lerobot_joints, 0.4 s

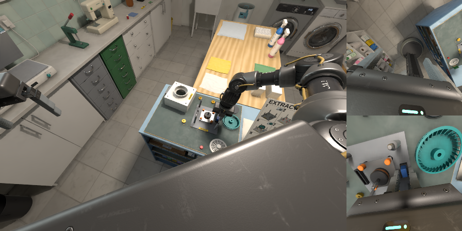R joints 73 60 -112 102 -55 -15 -12, 405 -437 54, 0 0 -100, -64 -77 0, 24. L joints -47 137 72 128 -81 32 172, 411 280 453, 0 0 -100, 0 -100 0, 110. Torso joints 941. Base. Head -20 58. Camera 115 -24 743, 50 -18 -85, -34 -94 0
{"right_j1.pos": 73.0, "right_j2.pos": 60.4, "right_j3.pos": -111.9, "right_j4.pos": 101.6, "right_j5.pos": -54.9, "right_j6.pos": -15.0, "right_j7.pos": -12.1, "right_grip.pos": 22, "left_j1.pos": -47.3, "left_j2.pos": 137.1, "left_j3.pos": 72.4, "left_j4.pos": 127.7, "left_j5.pos": -81.1, "left_j6.pos": 31.7, "left_j7.pos": 172.5, "left_grip.pos": 100, "t1.pos": 941.4, "forward.pos": 0.0, "left.pos": 0.0, "turn_left.pos": 0.0, "pan.pos": -19.9, "tilt.pos": 58.0}

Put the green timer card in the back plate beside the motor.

{"right_j1.pos": 79.1, "right_j2.pos": 64.3, "right_j3.pos": -109.7, "right_j4.pos": 109.7, "right_j5.pos": -63.1, "right_j6.pos": -14.0, "right_j7.pos": -7.4, "right_grip.pos": 22, "left_j1.pos": -47.3, "left_j2.pos": 137.1, "left_j3.pos": 72.4, "left_j4.pos": 127.8, "left_j5.pos": -81.1, "left_j6.pos": 31.7, "left_j7.pos": 172.5, "left_grip.pos": 100, "t1.pos": 941.5, "forward.pos": 0.0, "left.pos": 0.0, "turn_left.pos": 0.0, "pan.pos": -19.8, "tilt.pos": 58.0}
